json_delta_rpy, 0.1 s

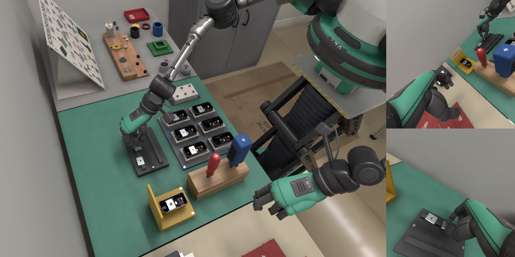R 659 -128 843, 1 15 -99, 100 -5 0, 0, tips 15 37 124, 17 56 125, 7 44 64, -10 41 57, -21 41 52. L 439 247 998, -1 -3 -100, -97 26 0, 54, tips 15 -12 124, 23 -81 125, 6 -81 126, -10 -40 66, -21 -40 59. Base. Camera 775 337 1584, -35 -49 -80, -89 45 11

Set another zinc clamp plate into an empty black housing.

{"right": {"position": {"x": -14.6, "y": 0.2, "z": 2.1}, "rotation": {"roll": 0.2, "pitch": -0.1, "yaw": 0.0}, "middle": {"middle_x": 0.0, "middle_y": 1.1, "middle_z": -0.2}, "ring": {"ring_x": -0.9, "ring_y": 0.7, "ring_z": -0.5}}}
